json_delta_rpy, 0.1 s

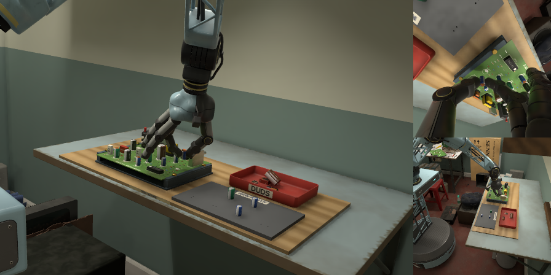R 740 229 891, 13 25 -96, -78 62 5, 7, tips 0 -15 175, 30 101 174, 0 15 178, -30 101 174. Base. Camera -1 -534 1213, 71 66 -26, 69 -72 8

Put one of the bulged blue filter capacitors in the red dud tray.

{"arm": {"position": {"x": 8.2, "y": -13.7, "z": 2.1}, "rotation": {"roll": 0.1, "pitch": 0.1, "yaw": 0.5}, "grip": 0.00, "thumb": {"thumb_x": 0.0, "thumb_y": -1.4, "thumb_z": 0.2}, "index": {"index_x": 0.0, "index_y": -3.5, "index_z": 1.9}, "middle": {"middle_x": 0.0, "middle_y": 1.0, "middle_z": 0.1}, "ring": {"ring_x": 0.0, "ring_y": -3.1, "ring_z": 1.2}}}
